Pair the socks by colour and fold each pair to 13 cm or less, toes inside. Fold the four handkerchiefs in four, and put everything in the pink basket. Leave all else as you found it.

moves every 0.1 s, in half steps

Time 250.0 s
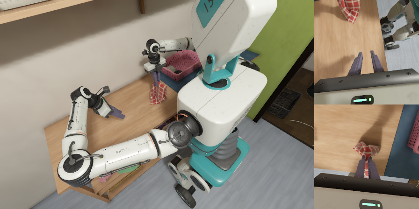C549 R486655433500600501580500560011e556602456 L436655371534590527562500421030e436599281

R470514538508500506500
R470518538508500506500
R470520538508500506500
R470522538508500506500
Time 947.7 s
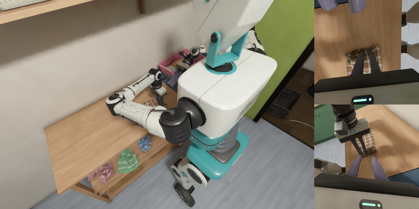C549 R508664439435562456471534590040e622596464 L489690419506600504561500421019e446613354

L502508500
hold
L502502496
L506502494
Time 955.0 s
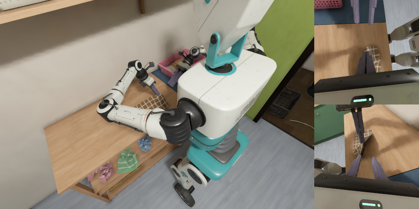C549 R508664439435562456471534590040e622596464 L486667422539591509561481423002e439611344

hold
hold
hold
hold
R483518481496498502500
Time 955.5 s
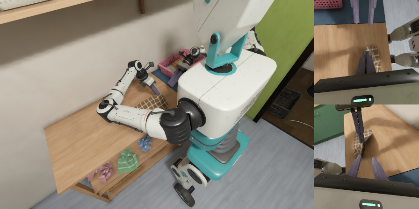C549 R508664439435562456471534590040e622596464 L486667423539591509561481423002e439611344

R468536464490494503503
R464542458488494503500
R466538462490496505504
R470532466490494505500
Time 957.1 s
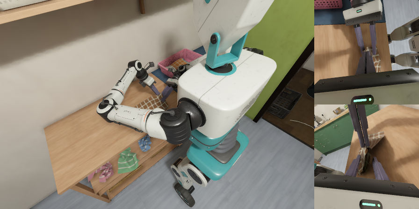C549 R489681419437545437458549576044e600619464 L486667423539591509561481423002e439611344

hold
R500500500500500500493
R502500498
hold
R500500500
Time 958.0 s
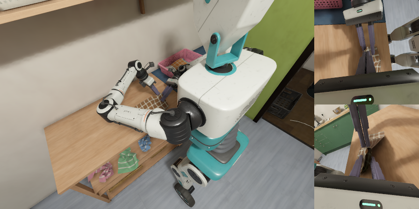C549 R490681419437545437458548577029e600618464 L486667423539591509561481423002e439611344

hold
R500498498
R500498498500500500492
hold
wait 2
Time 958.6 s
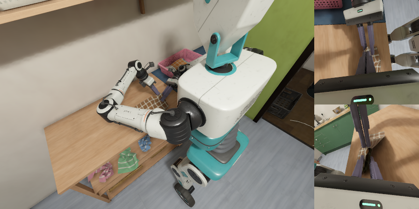C549 R490680419437545437458548577021e600618464 L486667423539591509561481423002e439611344

R500500500498502500490
R500500500498500500490
R500500500500500500500
R500500500
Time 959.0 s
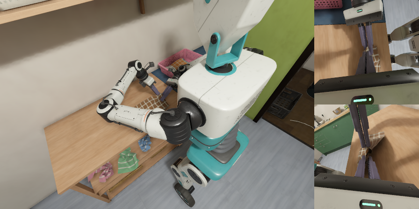C549 R490680419437545437458549577011e600618464 L486668423539591509561481423002e439611344

hold
hold
R500500500500500500495
R500500500500500500495
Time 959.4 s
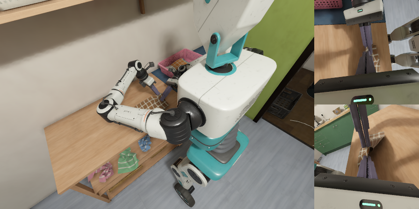C549 R490680419437545437458549577003e601618464 L486668423539591509561481423002e439611344

hold
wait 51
L500500500500500498510
hold
hold
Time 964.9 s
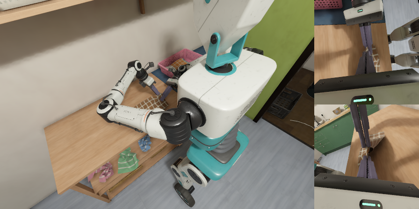C549 R490680419437545437458549577003e601618464 L486668423540591509561481423002e439612344

hold
L500500500498500500510
hold
hold
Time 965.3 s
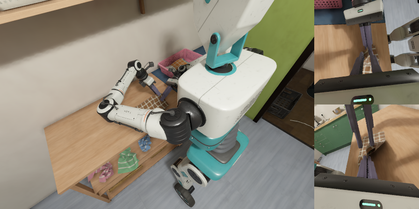C549 R490680419437545437458549577003e601618464 L486667423540591509561480423022e439611344

hold
L496492500502500500504
L490478499e494482498
L484462497500500500504
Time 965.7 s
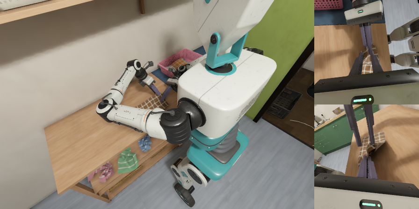C549 R490680419437545437458549577003e601618464 L485665423540591509561481423026e439610344

L478450493
R500498500502500496500 L473446485502498502504
R500494500508498492500 L468448468508496504500
R500488498513498491500 L465450452512494505503
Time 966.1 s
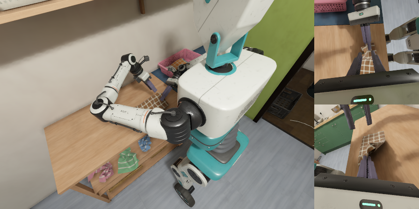C549 R490680419438548438459548578003e599616465 L480654419538592512563484424034e435605338

R500482498513498489500 L457452438514494505500
R500478500513498487500e475436513 L456458433514496505503
R500476500513498487500 L457466436514496505500
R500476500515498487500 L463478442510496503500
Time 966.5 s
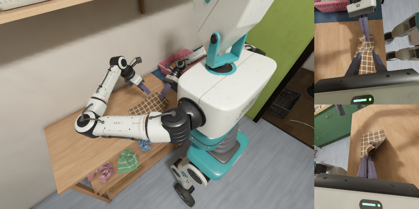C549 R490675419444560443462543582003e595603467 L470645405534591525567495426040e430602318

R500474498519498483500 L469488452506496502500
R498472500521498481500 L472494460504498502504
R496470500521496479500 L474494463504498502500
R496468498521496479500 L476494465502498504500
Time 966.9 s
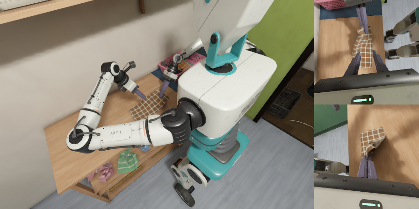C549 R489670418452573451466536587003e585585467 L464643396532590529568500427044e430601304

R496464496521496479500 L478496467502498504500
R496462498521498479500 L478496469504498502503
R494460500523498481500 L478498471504496502500
R494458498523498481500 L480498471504498504500e508488454
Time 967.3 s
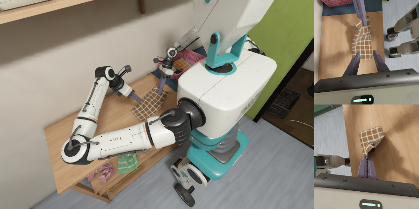C549 R488661418467588465469525592003e575567460 L458642388528590533570504429047e431600294

R496458498521498479500 L479498473504498504500
R496456498521496479500 L480498471504498504503
R496454500521496481500e461448450 L481498473504498502500
R498450502521496481500e465452448 L481500473504498502503
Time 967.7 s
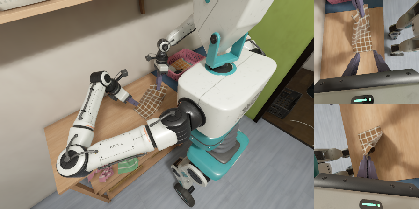C549 R487651418482596479470515594003e565555449 L454641382525590536571508430050e434598285

R500446504521498479500e467458448 L480504471504498502500
R502440508521498479500e471462448 L478504469504498502500
R503432512523496479500 L478506469504498502500
R507430516523496479500 L480508471502498502505
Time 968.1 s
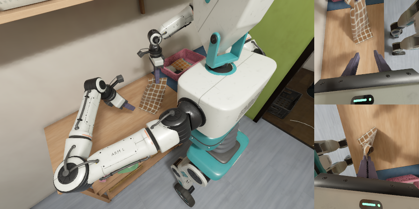C549 R488637420498600496470503595003e559546438 L449642375523589539572511432053e438597275

R509432519523498479500 L481508473502498504500
R509448517517498485500 L487506481502498502500
R506476506
R502496502502500498500 L498500500
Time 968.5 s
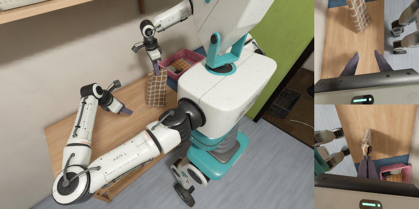C549 R489627422508599508468495595003e556542431 L446643371521589541573513433058e440596270

hold
hold
hold
hold
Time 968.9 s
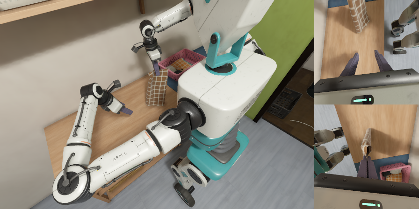C549 R489627423509599508468495595003e555542430 L446643371521589541573513433058e440596270

hold
hold
R508480508509498490500 L496502496502500502503
R515460517517498485500 L494502492504498502500
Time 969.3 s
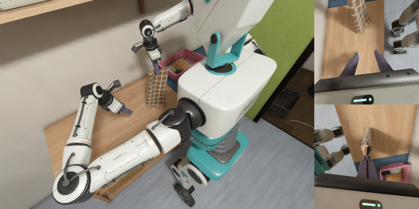C549 R490625423512599510468494594003e554542429 L446643371521589541573514433058e441596270

R521456517515496489500 L496502492502498502500
R529464520510494497500
R537470524506492502500e544472502
R545472524504492502500e554470507
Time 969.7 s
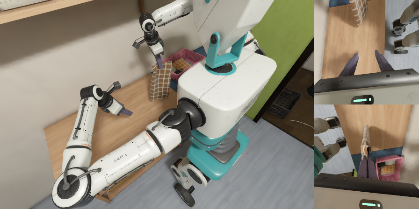C549 R496617428515597519463487592003e559537427 L446644370520589542573515433061e442595268

R551474527504492502500
R554476531506492502500
R558478533506494500500
R562478533506494500500
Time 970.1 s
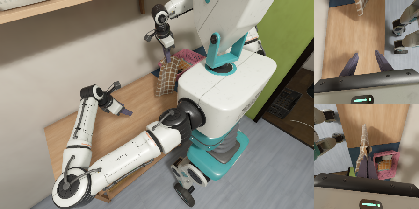C549 R508611434512596524458483589003e573532430 L446644370520589542573515433061e442595268

R562480535504492500500
R564482538504492502500e572506536
R562484539504494502500e572512536
R560486543506494500500e568520536
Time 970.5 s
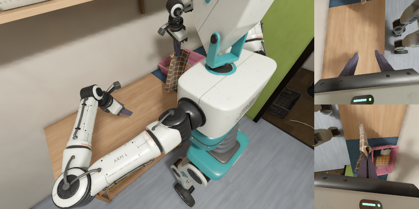C549 R522607442508596528454479586003e590532437 L446644370520589542573515433061e442595268

R560486545506494500500e566528538
R562486547504494500500
R565488554502494498500
R569488556504494498500
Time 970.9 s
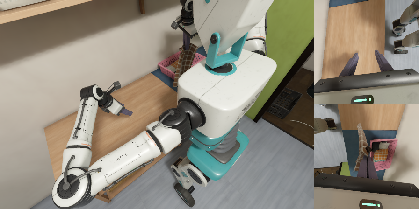C549 R536604453506595531449476583003e606538444 L446644370520589542573515433061e442595268

R571488558504494500500e577546526
R573490560504496500500e575554524
R571492562504496498500e569550514
R567490560504494498500e566546506
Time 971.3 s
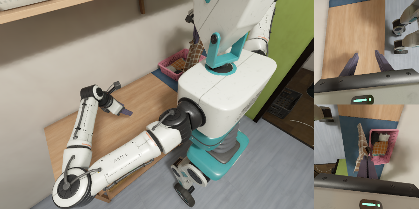C549 R552602466504594534446474580003e623549448 L446644370520589542573515433061e442595268

R563488555504494500500e560544501
R561490553504494500500e550550505
R555490549504496498500e540552508
R546490545504496498500
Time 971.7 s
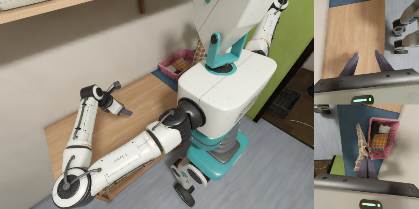C549 R565600478502593536443472577003e635561450 L446644370520589542573515433061e442595268

R538488540504496498500
R534488538504498500500
R528488538504498500500
R524488537
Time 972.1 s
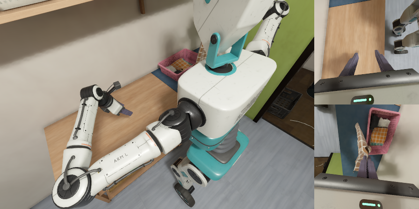C549 R573598487501592538441470575003e640567449 L446644370520589542573515433061e442595268

R520486535502498500500
R516486533502498500500
R512486533504498500500
R506488528
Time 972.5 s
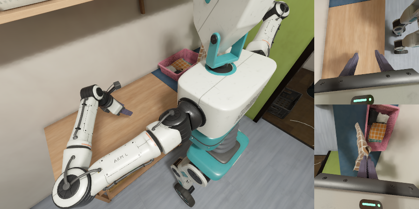C549 R577595494500592540439468573003e640568449 L446644370520589542573515433061e442595268

R503492518
R500498506502500500500
hold
hold
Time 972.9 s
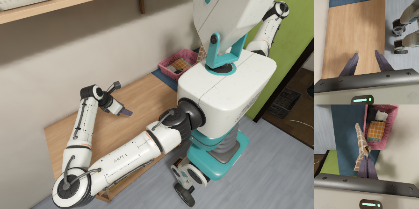C549 R577594496500591541439468573003e640568449 L446644370520589542573515433061e442595268

hold
hold
hold
hold
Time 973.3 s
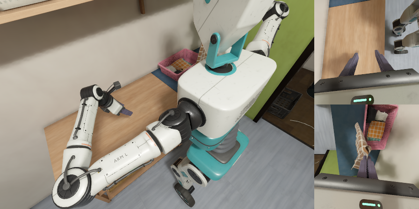C549 R577594496500591541439467573003e640568449 L446644370520589542573515433061e442595268

hold
hold
hold
hold
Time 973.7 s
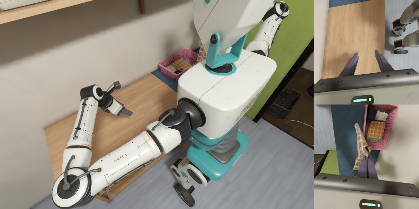C549 R577594496500591541439467573003e640568449 L446644370520589542573515433061e442595268

hold
hold
hold
hold
